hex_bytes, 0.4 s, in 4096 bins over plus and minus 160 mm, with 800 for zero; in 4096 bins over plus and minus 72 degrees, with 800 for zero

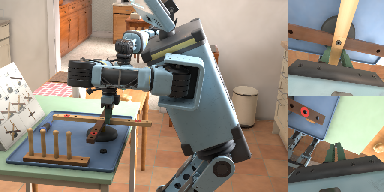R -83 612 1966, -1 100 -1, -52 0 86, 10. L -131 674 1680, 0 100 0, 11 0 99, 31. Base. Camera 759, 1 32 95, 100 -4 0

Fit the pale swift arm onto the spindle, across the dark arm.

800800800800800800FFE7FE7FE81C8017FC800988800800800
